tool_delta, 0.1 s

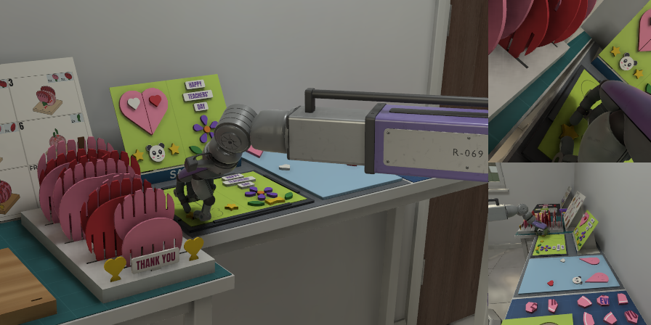R -81 601 1419, 0 100 0, -61 0 80, 2, tips 18 31 104, 18 65 105, 7 33 70, -8 29 64, -17 31 56. Base. Camera 601, 1 33 95, 100 -2 0

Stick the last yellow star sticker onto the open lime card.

R500500504500500500498t501509496i501492496m500500501r500500499l500500501 B500500500
